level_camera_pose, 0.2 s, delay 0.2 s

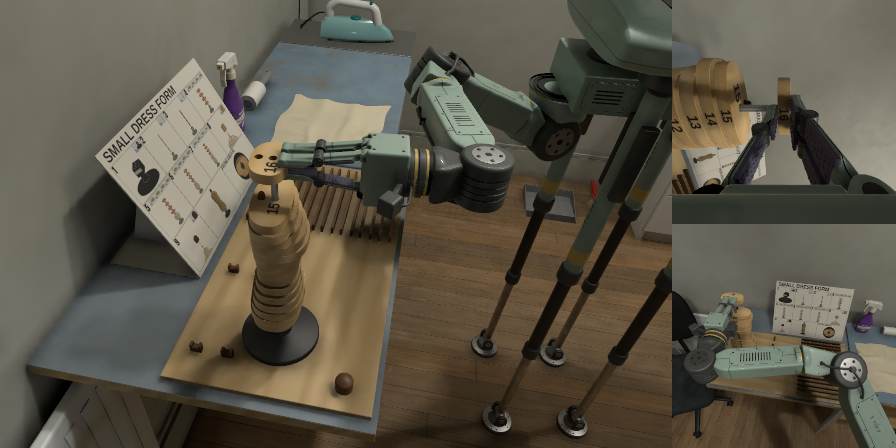R -39 381 558, -100 1 8, -1 -100 1, 14. Base. Camera 756, 3 65 76, 100 -4 0
R490595390400501508499400501014 B500500500

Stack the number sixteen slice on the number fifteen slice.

R490602390400502508498400501000
